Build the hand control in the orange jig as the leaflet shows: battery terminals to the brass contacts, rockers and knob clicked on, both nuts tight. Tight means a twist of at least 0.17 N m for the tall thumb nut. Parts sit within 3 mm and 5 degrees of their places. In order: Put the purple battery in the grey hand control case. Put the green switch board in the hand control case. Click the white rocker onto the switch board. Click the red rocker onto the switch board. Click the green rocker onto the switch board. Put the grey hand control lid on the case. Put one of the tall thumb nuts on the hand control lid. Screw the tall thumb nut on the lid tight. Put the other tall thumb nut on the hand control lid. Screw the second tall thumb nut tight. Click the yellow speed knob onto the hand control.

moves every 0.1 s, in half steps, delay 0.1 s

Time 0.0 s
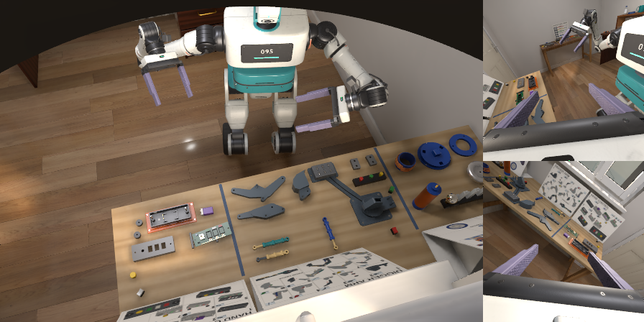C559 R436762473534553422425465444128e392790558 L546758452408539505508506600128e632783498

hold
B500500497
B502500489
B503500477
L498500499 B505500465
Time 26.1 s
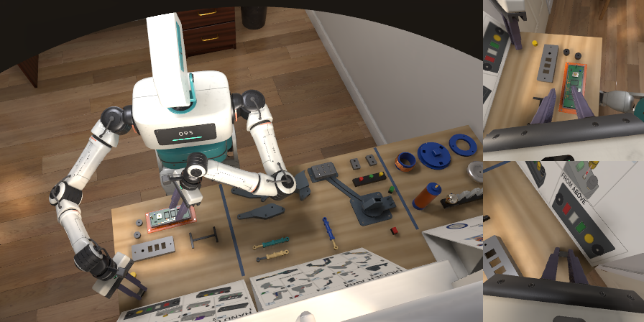C559 R412821313537591480453500412021e346782385 L443801376463590475444500583040e536775392

R495448507 L590490489501462498500e571472527
R498426523500494500500 L589488490501462498500e568476530
R504418542500488500500 L591490491500462500500e563482536
R515434569500480500500 L592492489500462500500e569472543
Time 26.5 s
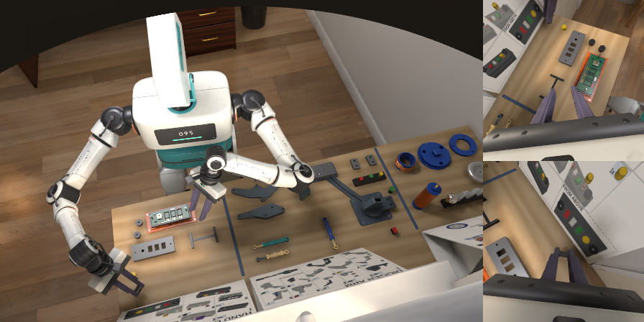C559 R411809316538590481455500411021e345777385 L462799374472589465423500563040e551771399

R528456591502472501500 L592492489500462500500e564466547
R534476602502468501500 L591492491500462500500
R537486606503466499500 L591492491500464500500
R539494606503466499500 L591494491501464498500
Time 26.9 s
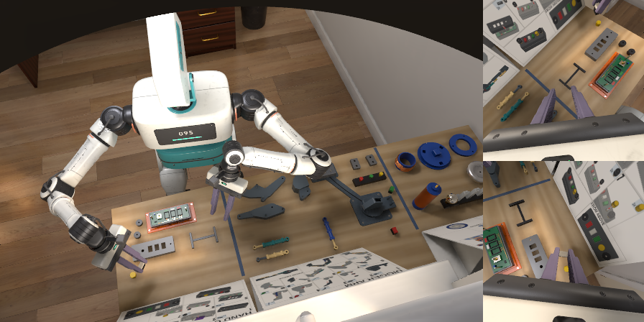C559 R417800336540591488474499403021e341776387 L483797372482589458408499539040e565766411

R539500606502466501500 L591496491499462497500
R539504608502466501500 L593496492498462499500
R539508608503466499500 L593496492500462500500
R537512608503466499500e511520498 L592496494501462498500
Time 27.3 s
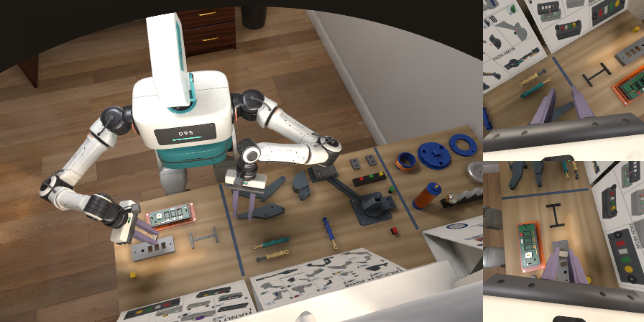C559 R426799359542591498499499400021e340778389 L503796370494589454401499511040e574765423

R536518603502468501500 L592498494499462497500
R532530591502472501500 L593498492498462499500
R525542571503478499500 L593498492498462499500
R514544542503486499500 L592500494499462497500
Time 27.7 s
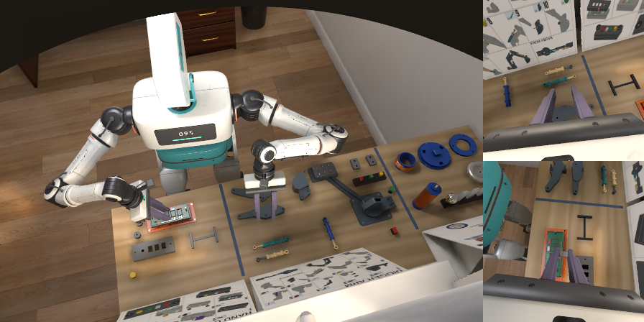C559 R433805380541591508521499402021e342783389 L523795368508589454402499482040e579764434

R507540515 L591502496501462498500
R501526503 L591502496500462500500
R500512500 L591502496498462499500
L591502496499462497500
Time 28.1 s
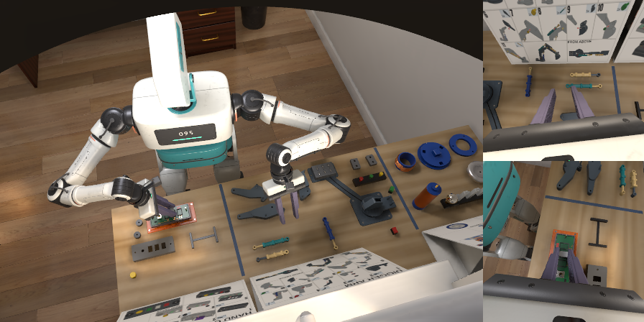C559 R434812383541591510525500403021e342786391 L543795367520589458411500455040e582763443

L589502495499462497500
L591504496499462497500
L591506498498462499500e503492516
L591506498498462499500e503490514
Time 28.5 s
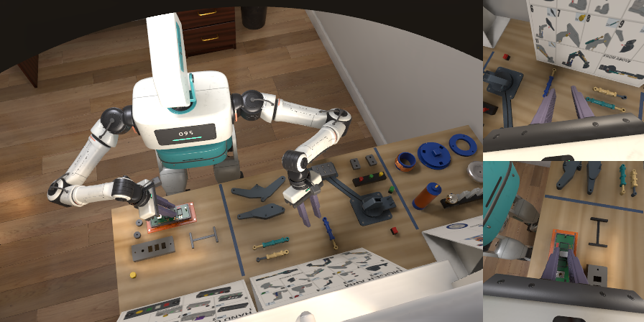C559 R434812383541591510525500403021e342786391 L563796366532588466427500431040e583762447

L591504498499462497500
L591506498499462497500
L589508497499462497500
L589510497501462498500
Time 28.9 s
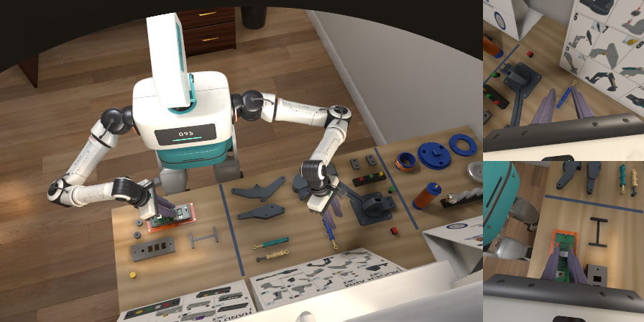C559 R434812383541591510524500403021e342786391 L583798366541588476450500413040e583762447

L588510499501462498500
L588510499499462497500
L588510499499462497500
L587512496499464497500
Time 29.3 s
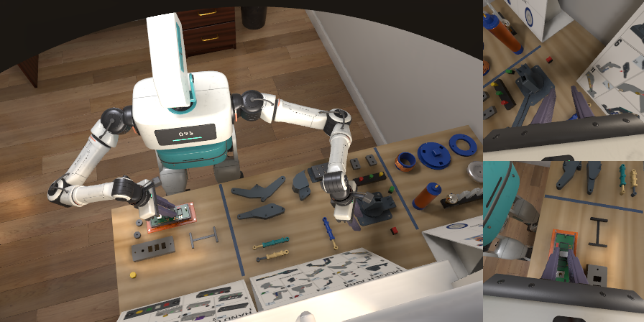C559 R434812383541591510524500403021e342786390 L603800366547588489477500403040e582763443

L587512496499464497500
L587512496499462497500
L585512495499462497500
L582516497500466496500
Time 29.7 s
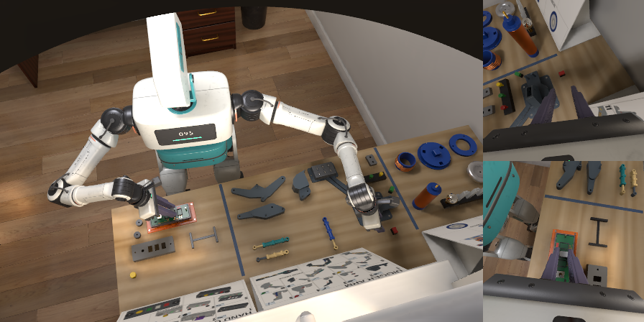C559 R434812383541591510524500403021e342786390 L622803365548588504506500400040e579764433

L574520496500470496500
L550528497499480497500
L524534498499492497500
L509524499
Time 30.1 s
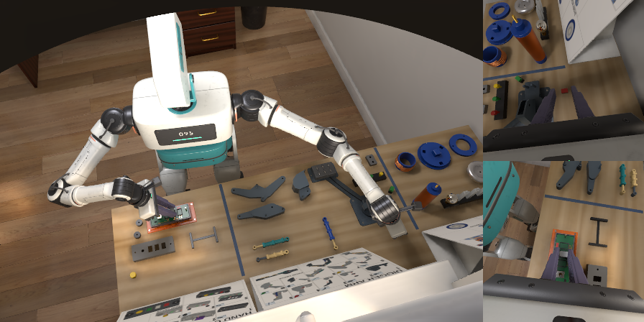C559 R434812383541591510524500403021e342786390 L635808365547587513526501403040e575764424

L503512499
L501502498
hold
hold
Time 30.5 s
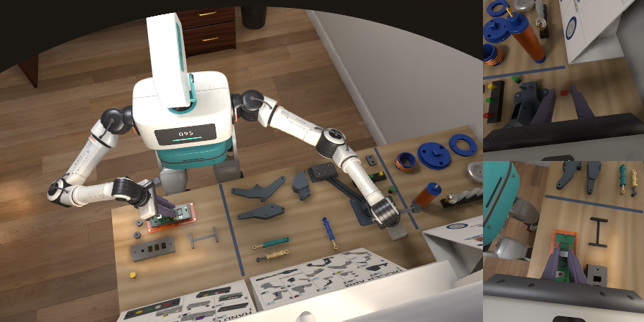C559 R434812383541591510524500403021e342786390 L636811365548587513525500403040e575764425

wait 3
R500502500
R500504500
hold
hold
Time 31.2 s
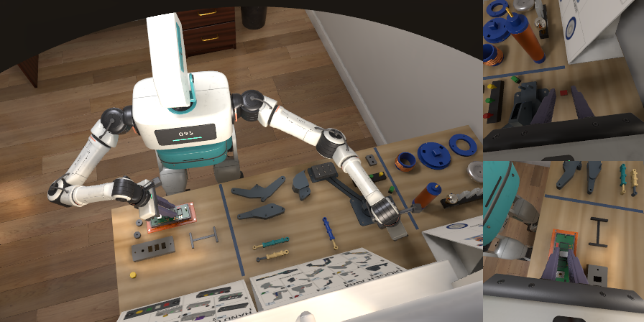C559 R434812383541591510525500403021e342786391 L636811365548587513525500403040e575764425

hold
R498500499500502500500
R498502499
R500506500
R500508500502500501500
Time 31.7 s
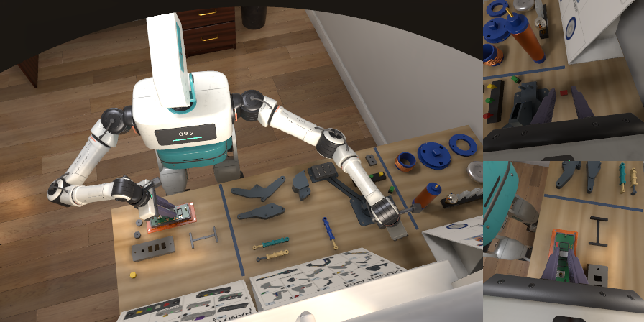C559 R434813383541591510524500403021e341787391 L636811365548587513525500403040e575764425

hold
hold
hold
R500504500
R502508501
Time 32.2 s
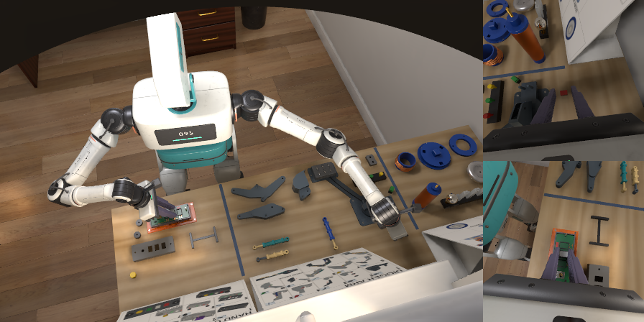C559 R434814383541591510524500403021e341787391 L636811365548587513525500403040e575764425

R502514501
R502518501
R502522501
R502524501
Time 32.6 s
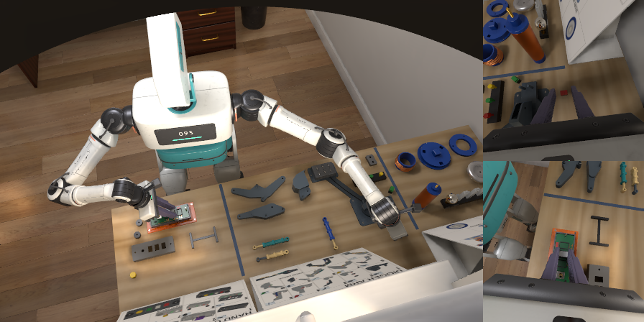C559 R434814383541590510524500403021e341787392 L636810365548587513525500403040e575764425

hold
R502520501
R502512501
R500506500
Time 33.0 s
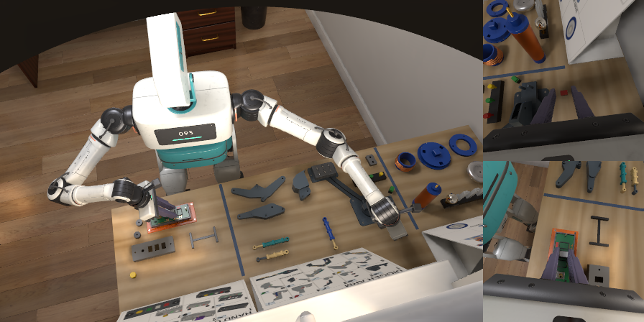C559 R434814383541590510524500403021e341787392 L636811365548587513525500403040e575765425

R500504500
hold
hold
hold
R500500500500500500500
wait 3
R500500500500500500518 L502516501
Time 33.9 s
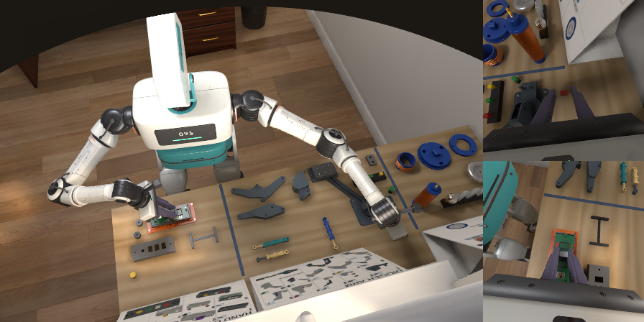C559 R434814383541590510524500403021e341787392 L636810365548587513525500403040e575764425

L505530504
L507536505
L507536503
L506532502
